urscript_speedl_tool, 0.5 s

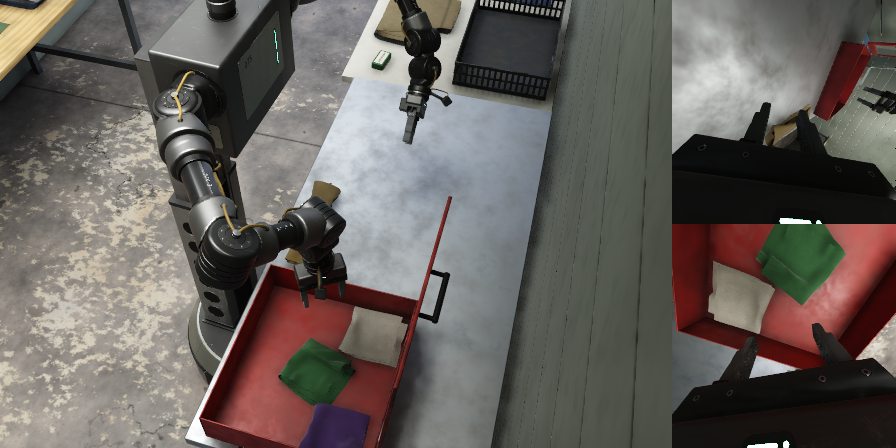R -63 1362 910, 4 100 -1, -96 3 -28, 76. L 174 1413 1489, -25 64 -72, -21 -77 -61, 37. Base. Camera 1545, -2 77 64, 100 3 0

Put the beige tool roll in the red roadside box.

speedl(in_tool([-0.042, -0.010, 0.000, 0.00, -0.01, 0.12]), a=5) # right
rq_move(70) # right
speedl(in_tool([0.000, 0.000, 0.000, 0.00, 0.00, 0.00]), a=5) # left
rq_move(169) # left
set_base([0.000, 0.000, 0.000])
